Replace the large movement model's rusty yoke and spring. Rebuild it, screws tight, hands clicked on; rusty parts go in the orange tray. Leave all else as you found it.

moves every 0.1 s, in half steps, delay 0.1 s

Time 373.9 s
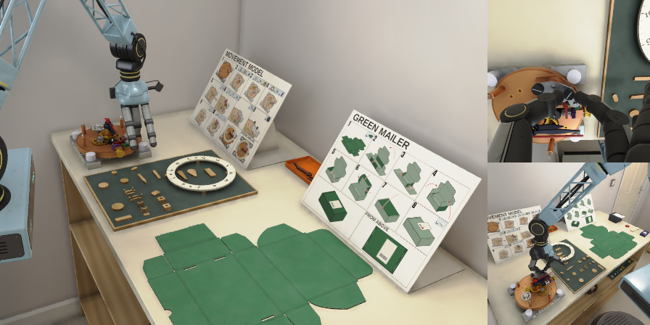C528 R417678628500600501542501409018t500479675i530621660m500520678r470620660e391528549

R498500499500458500500t500498500i500502498r500502498
R499500497500416500500i500503498r500503498e540502485
R502500496501392498500i500503497m500500501r500504497
R502500496500392500500t500499501
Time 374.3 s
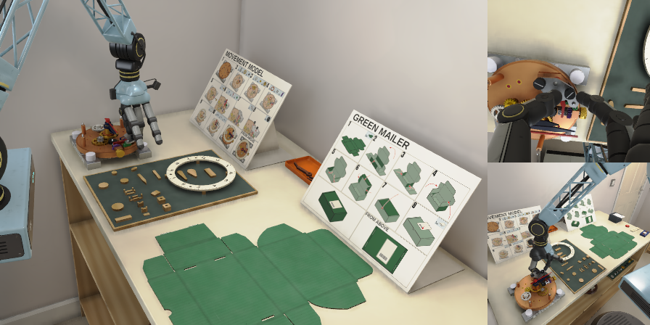C528 R417678628500600501572500430023t500476675i530624658m500523677r470623658e397528547

R498500499500392500500i500501499
R501500498500392500500i500504496e551508483
R501500498500392500500
R501500498500394500500i500504496
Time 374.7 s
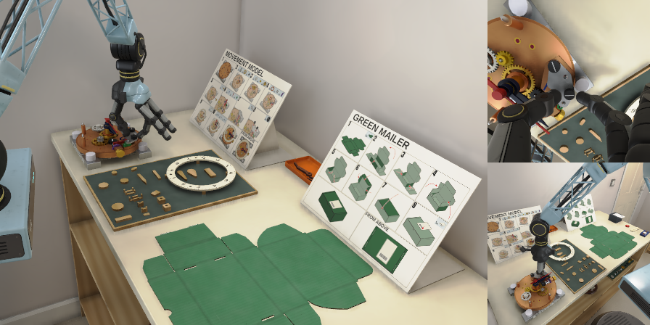C528 R417678628500600501600500500024t500475676i530622660m500523678r470624657e406529544

R500500500500406500500t500501500i500504496m500499500
R501502498500444500500m500498500
R499502497500480500500
hold
